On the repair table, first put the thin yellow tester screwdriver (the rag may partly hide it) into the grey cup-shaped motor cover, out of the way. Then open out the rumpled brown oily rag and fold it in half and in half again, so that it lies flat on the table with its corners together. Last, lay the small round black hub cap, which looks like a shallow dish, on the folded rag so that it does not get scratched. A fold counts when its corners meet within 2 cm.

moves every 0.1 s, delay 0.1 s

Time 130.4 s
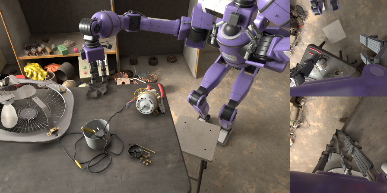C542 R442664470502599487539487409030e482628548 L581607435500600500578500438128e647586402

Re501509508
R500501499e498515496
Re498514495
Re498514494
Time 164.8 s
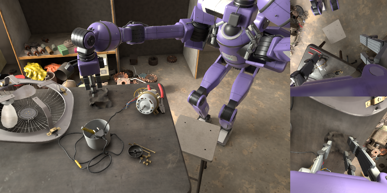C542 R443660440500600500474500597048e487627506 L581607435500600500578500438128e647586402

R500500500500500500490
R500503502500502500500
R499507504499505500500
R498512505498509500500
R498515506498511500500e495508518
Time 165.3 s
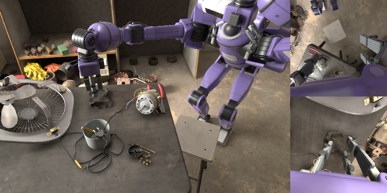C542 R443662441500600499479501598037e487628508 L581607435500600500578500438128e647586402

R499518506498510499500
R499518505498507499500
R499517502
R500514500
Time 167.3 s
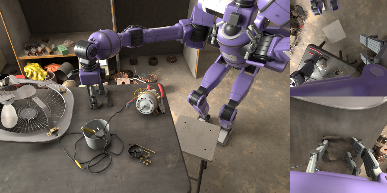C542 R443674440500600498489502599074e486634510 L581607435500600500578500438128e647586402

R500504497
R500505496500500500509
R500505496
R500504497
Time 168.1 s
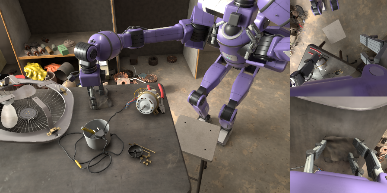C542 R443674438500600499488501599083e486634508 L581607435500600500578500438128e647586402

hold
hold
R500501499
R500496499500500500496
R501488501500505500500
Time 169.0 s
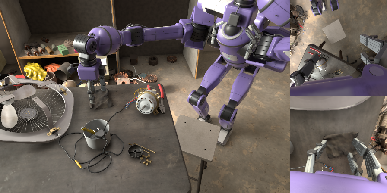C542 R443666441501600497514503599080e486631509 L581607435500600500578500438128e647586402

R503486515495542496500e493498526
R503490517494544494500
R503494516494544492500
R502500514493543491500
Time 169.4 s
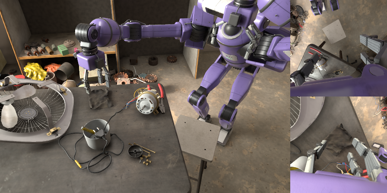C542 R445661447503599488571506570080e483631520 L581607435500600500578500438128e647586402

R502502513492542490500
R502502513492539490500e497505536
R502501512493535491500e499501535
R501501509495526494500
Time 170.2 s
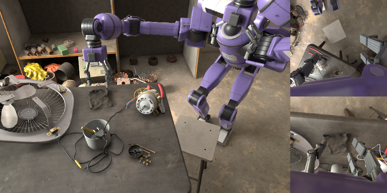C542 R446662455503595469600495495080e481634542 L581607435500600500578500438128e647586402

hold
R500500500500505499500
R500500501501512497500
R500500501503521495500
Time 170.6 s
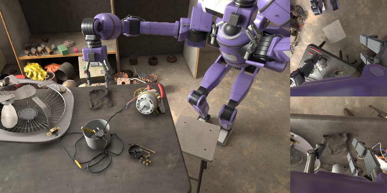C542 R446661455503595469599493490080e481634542 L581607435500600500578500438128e647586402

R500499501505530493500
R500499500506537491500
R501500501507542490500
R501500501507544490500e500495489
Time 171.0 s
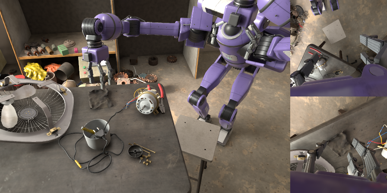C542 R446661455501597476582485444080e481634540 L581607435500600500578500438128e647586402

R501500500506545491500
R501499500505545492500
R501500500505545493500
R501501500505545494500
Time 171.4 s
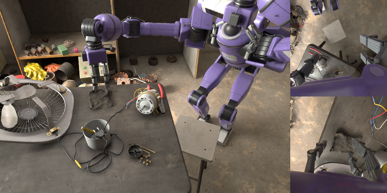C542 R447661455501599484526484405080e481633535 L581607435500600500578500438128e647586402

R501502500505545495500
R501502500505546495500e501496492
R501502500504546495500e501492495
R501503499504545496500
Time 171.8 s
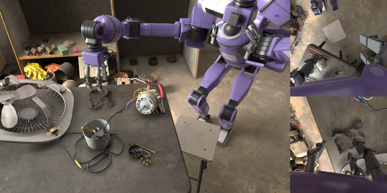C542 R447662456500600492458492410080e482632531 L581607435500600500578500438128e647586402

R501504500504545496500e501498494
R501505499504546497500e501492496
R500504500504545497500e501493495
R500504500503541497500e501498496
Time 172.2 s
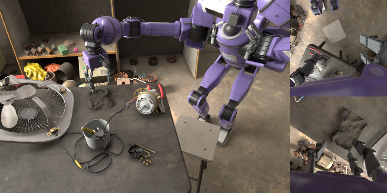C542 R447663455501600497410500457080e482630528 L581607435500600500578500438128e647586402

R500504500502536498500
R500503500502526499500
R501502500502516499500
R501501500501507499500
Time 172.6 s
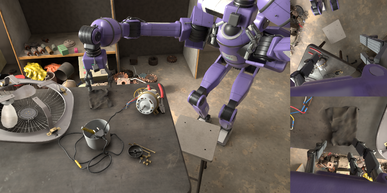C542 R447665455504600500400504503080e482630527 L581607435500600500578500438128e647586402

R500500500500502500500
hold
hold
R500503500
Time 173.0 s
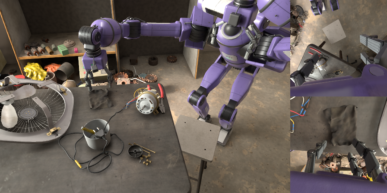C542 R448665455504600500400504507080e482630526 L581607435500600500578500438128e647586402

R500506500
R500510500
R500514500
R500516500
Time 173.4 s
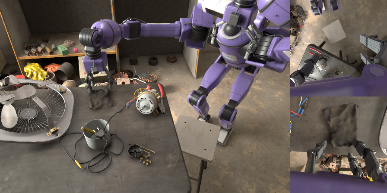C542 R448668455504600500400504507080e482631527 L581607435500600500578500438128e647586402

R500515500
R500512500
R500507500500500500490
R499504500500500500500
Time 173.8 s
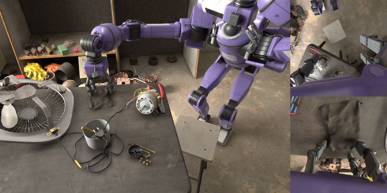C542 R448673455504600500400504507080e482633528 L581607435500600500578500438128e647586402

R498504500
R497503500
R498504500501500498490
R498503500
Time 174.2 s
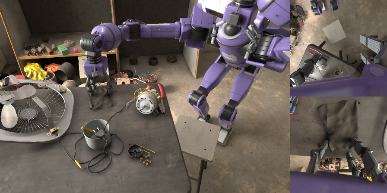C542 R446673455503600499400503507068e482633528 L581607435500600500578500438128e647586402

R499504500501499497500
R499504500
R498503500500499497490
R497503500500500496490
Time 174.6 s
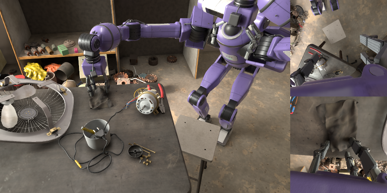C542 R445673455504600499400504507058e482633527 L581607435500600500578500438128e647586402

R498503500501500496500
R498503500501499496500
R497503500501499497493
R497503500501500497500
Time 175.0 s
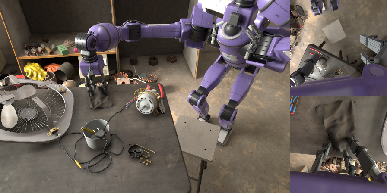C542 R444672456508600499401508507048e482633525 L581607435500600500578500438128e647586402

R498504500501500497500
R498503500501500497500
R498503500500500497500
hold
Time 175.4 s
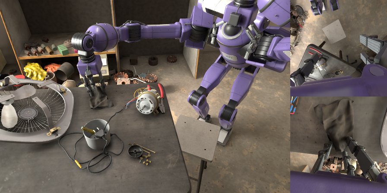C542 R443672456512599499401512507043e483633523 L581607435500600500578500438128e647586402

hold
hold
R500504499501500502497
R501504499502501505508
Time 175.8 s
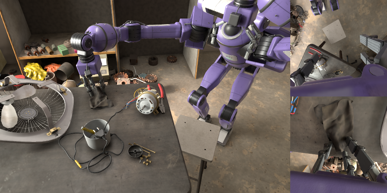C542 R443672456512599498401512507043e483633523 L581607435500600500578500438128e647586402

R502504499502502508500
R502504499501503510500
R501504499501503509500
R501503499501502506509
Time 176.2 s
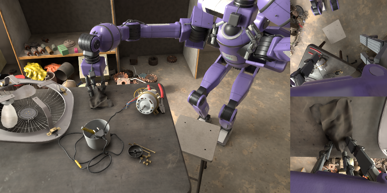C542 R443673455498600500401498511040e482633527 L581607435500600500578500438128e647586402

R499504499
R498504499
R497504499
R496504499500499500516
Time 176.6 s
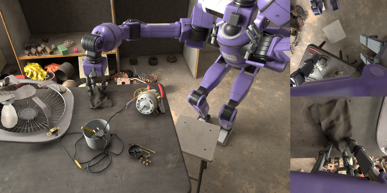C542 R443673455495600500401495512046e482633528 L581607436500600500578500438128e647586402

R497504499
R498503500
R497503500
R496504500500500500508
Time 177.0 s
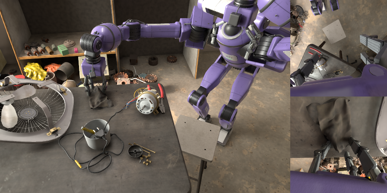C542 R442673455496600500401496511057e482633528 L581607435500600500578500438128e647586402

hold
R498503499
R497503499
R497504499
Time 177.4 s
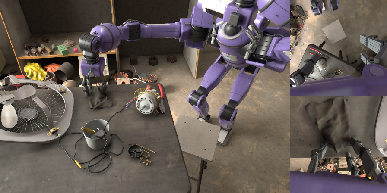C542 R441673456496600500401496511066e482633527 L581607435500600500578500438128e647586402

R498504499
hold
hold
R500503499500498503495
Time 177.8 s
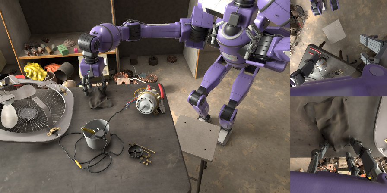C542 R441673456497600500401497511066e482633527 L581607436500600500578500438128e647586402

R501502498500495507500
R502500497500492513495
R504498497500489517500e499495521
R505497497500487520500e499494523
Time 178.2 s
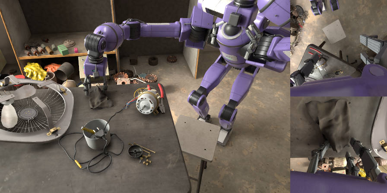C542 R442672455483599499401484502066e482633530 L581607435500600500578500438128e647586402

R506497497499486522500e500494527
R508497498498485523500e500497528
R509497499496484522468e502495532
R509499500496485518500e503495531
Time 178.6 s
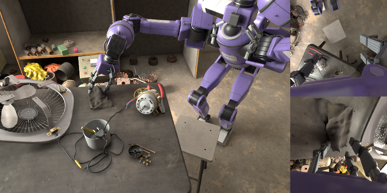C542 R445670453453588490414452483058e481631541 L581607435500600500578500438128e646586402

R508499501496487515500
R508502501497489510500
R506502501498492505489
R503502501501495499500
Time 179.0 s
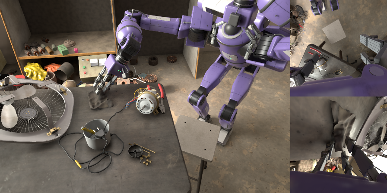C542 R448670454440576476429436471030e483629552 L581607435500600500578500438128e647586402

R501503500503497493500
R499504499506498486500
R498505499509499481497
R497505498510500479500
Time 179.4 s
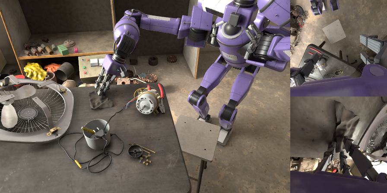C542 R448672454453585478423448464019e483628552 L581607435500600500578500438128e647586402

R497505498510500478500
R497505498510500479500
R496505498509500482500
R497504499506500487500
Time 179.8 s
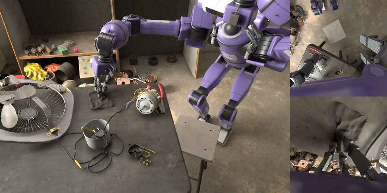C542 R447673453483598492411481459018e482631539 L581607435500600500578500438128e647586402

R499504499504500492500
R499504500502500496500
R500503500501501499500
hold
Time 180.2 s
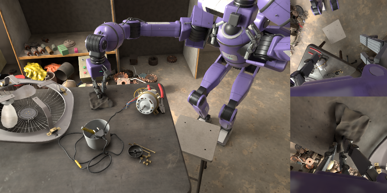C542 R447673453494600497410493458018e482632531 L581607435500600500578500438128e647586402

hold
R498503499501500500509
R497503499501500498500
R497503499501500498500
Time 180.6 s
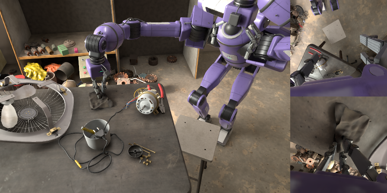C542 R446673453495600498410494458018e482632530 L581607435500600500578500438128e647586402

R497503499501500498518
R496503498
R496504498501501500500
R497504499
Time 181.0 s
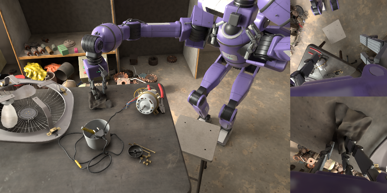C542 R445673452498600498410498457036e482632527 L581607435500600500578500438128e647586402

R497504499501500501509
R496504499
hold
R497504500500501500500
